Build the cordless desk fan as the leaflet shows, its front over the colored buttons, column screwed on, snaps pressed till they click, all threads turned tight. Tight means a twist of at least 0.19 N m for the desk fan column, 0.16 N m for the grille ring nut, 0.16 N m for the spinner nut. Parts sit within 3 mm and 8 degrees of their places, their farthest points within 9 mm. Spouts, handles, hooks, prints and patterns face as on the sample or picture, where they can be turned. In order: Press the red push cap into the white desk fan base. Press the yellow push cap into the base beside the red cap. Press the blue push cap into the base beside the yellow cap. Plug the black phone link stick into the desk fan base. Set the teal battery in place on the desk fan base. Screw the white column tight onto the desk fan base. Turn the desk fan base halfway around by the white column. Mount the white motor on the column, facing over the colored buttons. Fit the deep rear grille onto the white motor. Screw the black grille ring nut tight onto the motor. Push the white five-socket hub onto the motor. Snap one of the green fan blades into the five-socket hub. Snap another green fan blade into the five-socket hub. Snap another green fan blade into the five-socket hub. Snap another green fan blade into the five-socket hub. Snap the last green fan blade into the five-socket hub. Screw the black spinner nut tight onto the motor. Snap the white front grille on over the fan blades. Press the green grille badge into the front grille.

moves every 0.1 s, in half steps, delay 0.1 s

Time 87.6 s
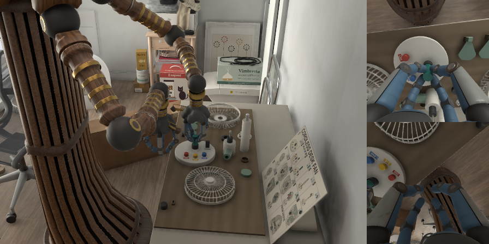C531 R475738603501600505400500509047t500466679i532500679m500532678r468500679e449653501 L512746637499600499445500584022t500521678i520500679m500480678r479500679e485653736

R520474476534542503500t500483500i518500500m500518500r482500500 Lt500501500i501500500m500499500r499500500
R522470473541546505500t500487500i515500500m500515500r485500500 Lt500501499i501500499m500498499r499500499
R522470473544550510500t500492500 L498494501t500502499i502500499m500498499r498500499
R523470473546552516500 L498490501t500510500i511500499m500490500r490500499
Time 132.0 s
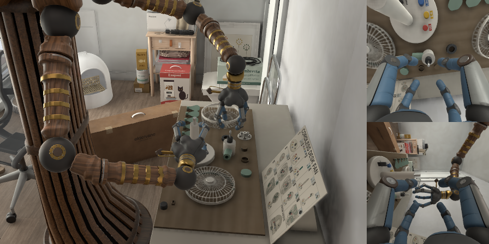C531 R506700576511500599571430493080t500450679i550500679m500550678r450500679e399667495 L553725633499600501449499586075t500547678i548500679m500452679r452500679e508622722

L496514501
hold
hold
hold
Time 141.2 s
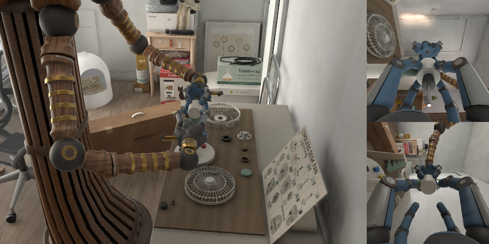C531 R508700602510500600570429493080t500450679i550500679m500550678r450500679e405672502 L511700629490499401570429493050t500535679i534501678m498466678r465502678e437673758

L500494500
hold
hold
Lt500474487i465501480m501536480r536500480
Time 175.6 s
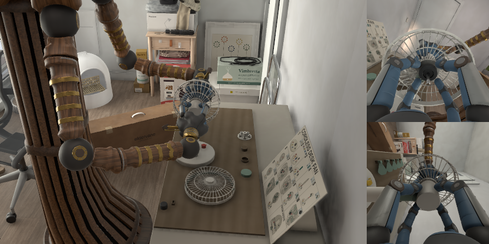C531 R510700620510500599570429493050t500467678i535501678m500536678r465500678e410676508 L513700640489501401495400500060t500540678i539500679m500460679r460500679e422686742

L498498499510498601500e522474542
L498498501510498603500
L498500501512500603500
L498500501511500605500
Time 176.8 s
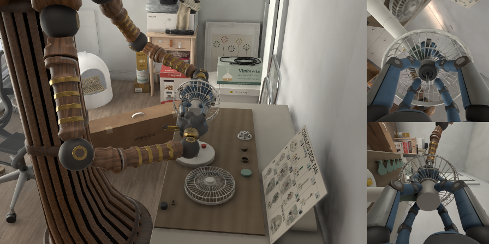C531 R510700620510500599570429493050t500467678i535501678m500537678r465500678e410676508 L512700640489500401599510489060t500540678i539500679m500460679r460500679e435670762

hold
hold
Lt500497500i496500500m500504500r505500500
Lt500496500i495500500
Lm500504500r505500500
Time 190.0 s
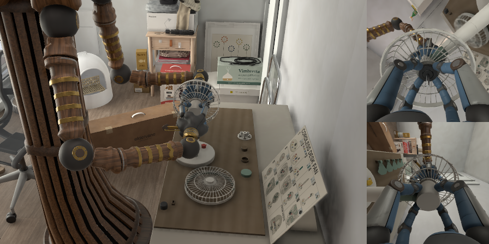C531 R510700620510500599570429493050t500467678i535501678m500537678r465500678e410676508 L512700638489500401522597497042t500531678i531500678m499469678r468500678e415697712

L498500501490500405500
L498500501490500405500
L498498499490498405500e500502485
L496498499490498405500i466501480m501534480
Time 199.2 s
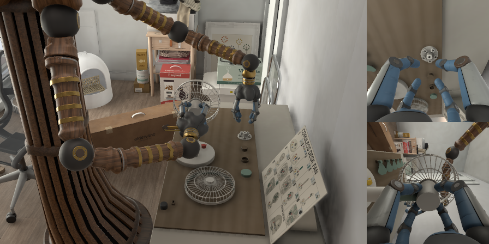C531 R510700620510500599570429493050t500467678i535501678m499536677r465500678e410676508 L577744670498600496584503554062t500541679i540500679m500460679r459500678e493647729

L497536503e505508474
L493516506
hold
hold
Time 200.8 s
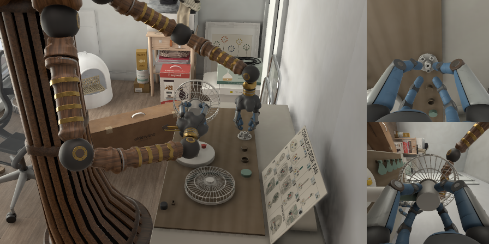C531 R510700620510500599570429493050t500467678i535501678m499536677r465500678e410676507 L577749670500600500584500554040t500530679i529500679m500470679r470500679e494648726

Lt500493498i493500497m500508497r506500497
Lt500499500i498500500m500502500r502500500
Lt500496498i495500498m500506498r505500498
Lt500493496i490500495m500510495r510500495
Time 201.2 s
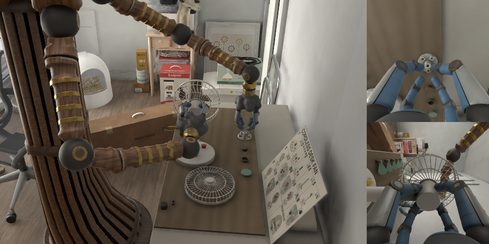C531 R510700620510500599570429493050t500467678i535501678m499536677r465500678e410676507 L577749670500600500584500554031t500526678i525500678m500475678r474500678e494648726

L499504502t500501501i501500501m500498501r499500501
L499514502
L497528503
L497538503
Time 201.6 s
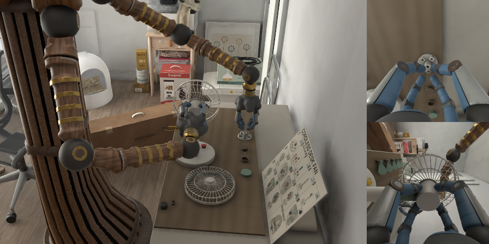C531 R510700620510500599570429493050t500467678i535501678m499536677r465500678e410676507 L577751671500600500584500554031t500526679i525500678m500475678r475500678e493650725

L497538503499500498500
L499526502
L498512501
hold
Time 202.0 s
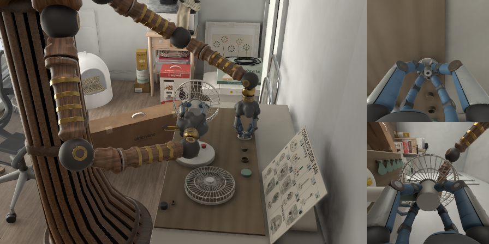C531 R510700620510500599570429493050t500467678i535501678m499536677r465500678e410676507 L577759671500600500584500554033t500526679i526500679m500473679r474500679e493652722

hold
hold
Lt500494500i495500500m500505500r504500500
hold
Lt500494500m500505500r505500500
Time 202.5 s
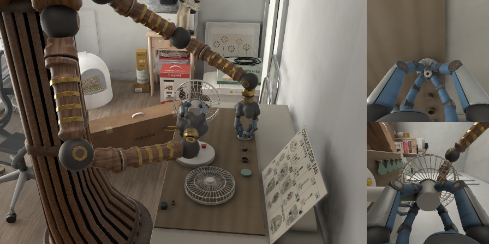C531 R510700620510500599570429493050t500467678i535501678m499536677r465500678e410676507 L577759671500600500584500554029t500524679i524500679m500475679r475500679e493652722

Lt500494500i495500500m500506500r505500500
Lt500494500i495500500m500505500r505500500
Lt500494500i495500500m500506500r505500500
Lt500500499i494500500m500501499r501500500
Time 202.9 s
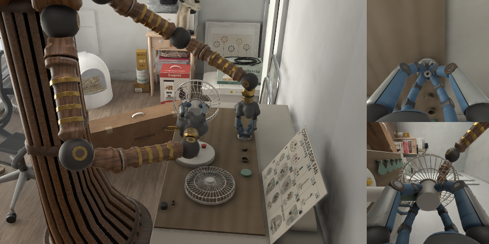C531 R510700620510500599570429493050t500467678i535501678m499536677r465500678e410676507 L577759671500600500584500554019t500517680i519500679m500479680r480500679e493652722

Lt500494496i493501496m500509495r508500496
Lt500482489i478501485m500525484r524500485
Lt500473483i466500474m501537474r537500474
L498496501t500478487i472500481m501531480r530500480
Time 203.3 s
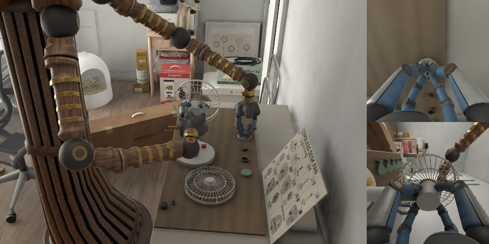C531 R510700620510500599570429493050t500467678i535501678m499536677r465500678e410676507 L577759671500600500584500554015t500516679i516500678m499481679r481500679e493652722

L498490501
L494476500
L490454501499496496500
L478446502495490491500e478498556
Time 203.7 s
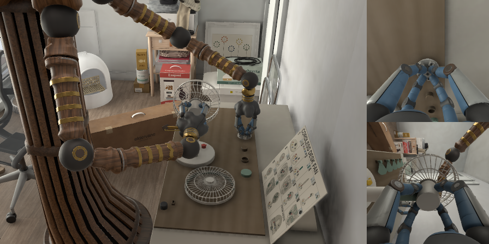C531 R510700620510500599570429493050t500467678i535501678m499536677r465500678e410676507 L576755671501600500584499555015t500515679i516499678m499481679r482500678e491651726

L462452505489488484500t500478486i471501480m501533478r531500479
Ri458500474m500462478r540498476 L449460504483488478500t500475484i467501476m501537475r535500475
L443464504477490477500t500472480i463501471m501541469r539500470e420524591
L443470504471492479500t500471480i462501471r540500469e422510593
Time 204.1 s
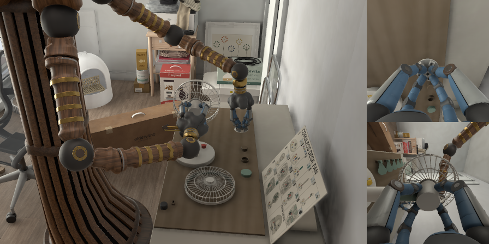C531 R510700620510500599570429493050t500467678i535501678m500536677r465500678e410676507 L567744671517598489577493563014t500515679i516499678m499481679r482500678e477656746

L441476504467494480500e417504590
L438478503465496481500e409504584
L433474504460498482500e405492585
L425470507453500486500e407474589
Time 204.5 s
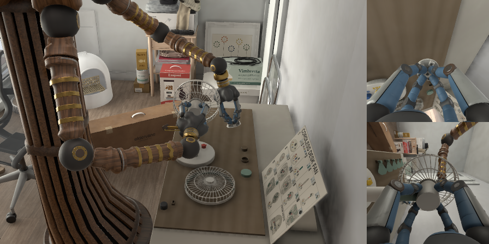C531 R510700620510500599570429493050t500467678i535501678m500536677r465500678e410676507 L556739671531590470575497567014t500515678i516499678m499481679r482500678e457656765

L422466510448502492500e411464583
L426464510449504502500e409488555
L434462510451506512500e404526519
L438458507452506520500e401558487
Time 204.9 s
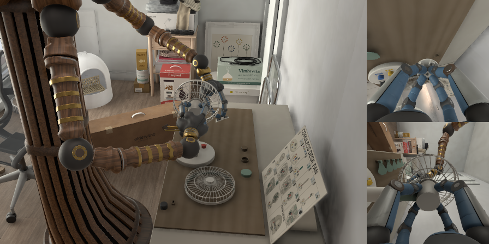C531 R510700620510500599570429493050t500467678i535501678m500536677r465500678e410676508 L540732672533573440575518563014t500515678i516499678m499481679r482500678e435655777

L438448507450506535500e419568465
L437436505444508553500e459548466
L442428502443506570500e505520480
L449426498445504584500e527508486
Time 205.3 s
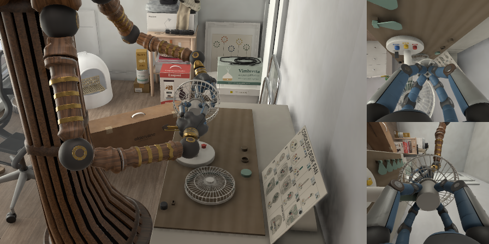C531 R510700620510500599570429493050t500467678i535501678m500536677r465500678e410676508 L524717672508548413559568543014t500515678i516499678m499481679r482500678e424664772

L457428487446502590500e532510481
L464434475448498589500e521522471
L470450454455498575500e507542452
L478468438463500554500
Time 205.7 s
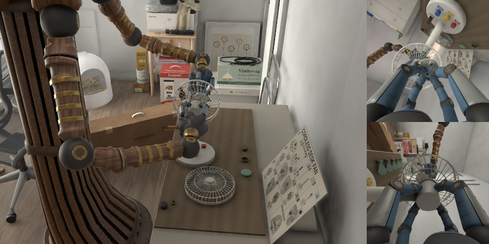C531 R510700620510500599570429493050t500467678i535501678m500536677r465500678e410676507 L516702666490512401504599511014t500515678i516499678m499481679r482500678e426669766

L487486446477500529500
L495496466491500511500
hold
L497498497
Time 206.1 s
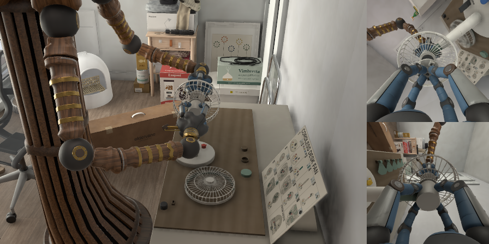C531 R510700620510500599570429493050t500467678i535501678m500536677r465500678e410676508 L515700658489500401490600501014t500515678i516499678m499481679r482500678e426674760

hold
hold
hold
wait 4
L498500492500500492500
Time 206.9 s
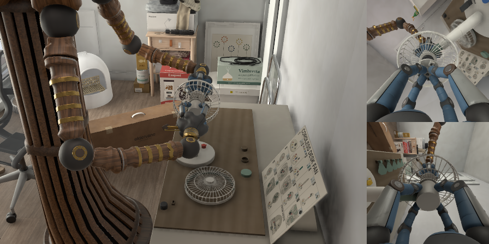C531 R510700620510500599570429493050t500467678i535501678m500536677r465500678e410676508 L514700658489500401491600501014t500515678i516499678m499481679r482500678e426674760

L496500487498500484500
L495498481498500486500
L496498478499500490500t499472480i463502471r540499469e502504493
L497500482
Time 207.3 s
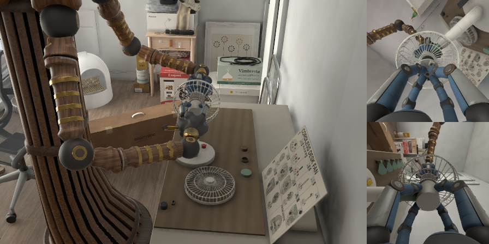C531 R510700620510500599570429493050t500467678i535501678m500536677r465500678e410676508 L514700655489500401500600500014t500515678i516499678m499481679r482500678e426676758

L497500488
L496498495
hold
hold
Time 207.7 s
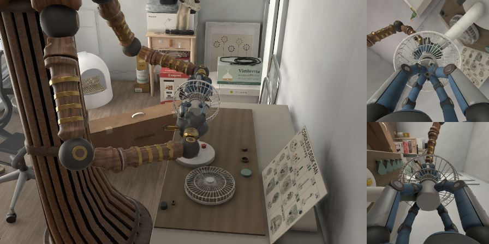C531 R510700620510500599570429493050t500467678i535501678m500536677r465500678e410676508 L514700653489500401501600500014t500515678i516499678m499481679r482500678e426676758

Rt499531483i455500471m499459476r543498474 L496498485t499470479i460502468m501544466r543499466
Rt499532481i453500468m499457474r545498471 L494498471t499468477i458502465m501545463r544499463
Rt499533481 L494498464t499468477m501546463r545499463
R498498501 L495498466t499468477
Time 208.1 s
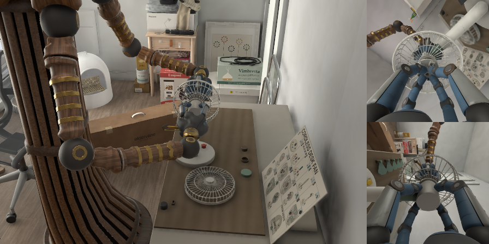C531 R510700620510500599570429493050t500467678i535501678m499536677r465500678e410676508 L513700649489500401501600500014t500515678i516499678m500481679r482500678e426678756

R500498508 L494498473e507502494
R500500516 L495498476
R501500525 L494500471
R500500531t500533480i454499470m501456472r545500471 L492498465t500468476i457501464m500546462r544500464
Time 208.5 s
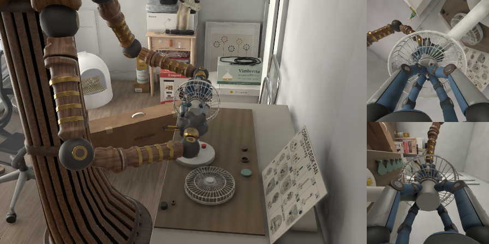C531 R510700620510501599570429493050t500467678i535501678m499536677r465500678e410676508 L513700646489500401501600500014t500514678i516499678m500481679r482499678e427678755

R501500533 L491498461
R500500535 L491498459
hold
R499500534 L490498463
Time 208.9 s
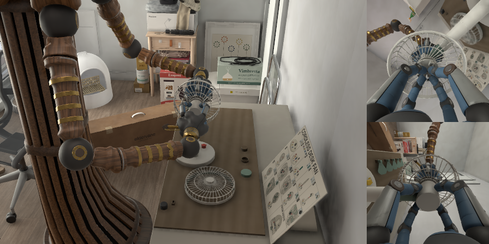C531 R510700620511501599570429493050t500467678i535501677m499536677r465500677e410676508 L514700645490500401501600500013t500514677i516499677m499481679r482499678e427678755

R498500523 L491498476
R497500511 L492498488
R497500505 L495498497500500500500e501498504
R496500501 L495498505
R498500499 L498498507
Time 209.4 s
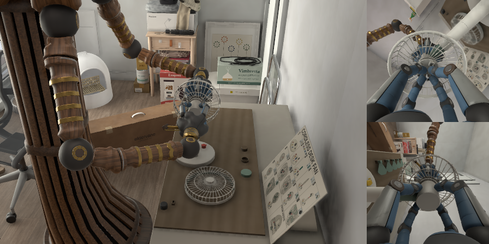C531 R510700620510500599570429493050t500467678i535501678m500536677r465500677e410677508 L513700646489500401501600500014t500514678i516499677m499481679r482499678e427678755

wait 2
L498498501t500475483i466501475m500537474r535500475
L498498499t500491495i487500493m500514493r513500493
L498498499t500501500i501500500m500499500r499500500
Lt500501500
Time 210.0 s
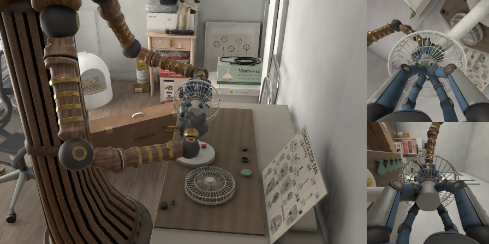C531 R510700620510500599570429493050t500467678i535501678m500536677r465500677e410677508 L513700646489500401501600500016t500516678i517499678m499480679r481500679e426678755

L499500502t500501499i501500499m500499499r499500499
L499500511t500502499i501500499m500498499r499500499
L500498531t500506499i505500499m500495499r495500499
R498498499 L504498551t500509500i508501500m500493500r492500500e500488516
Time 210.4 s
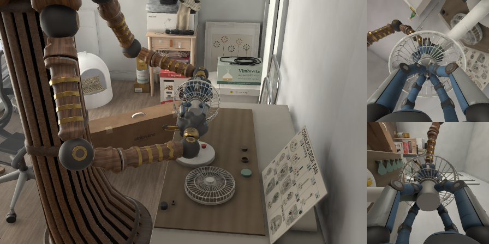C531 R510700620510500599570429493050t500467678i535501678m500536677r465500677e410677508 L513700649489500401501600500022t500519678i519499677m500477678r479500678e426677756

L505498563i507501501m500496500r495500501e502484522
L506500567t500504501e502484520
L503498553i502500501e502488514
L502498535e505492509
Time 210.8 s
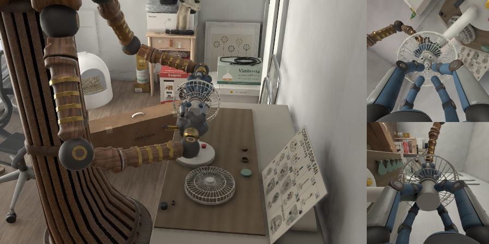C531 R510700620510501599570429493050t500467678i535501678m500536677r465500677e410677508 L515700663490500401501600500034t500527679i526500678m500473678r473500679e425674761

L500498515
hold
hold
hold
hold
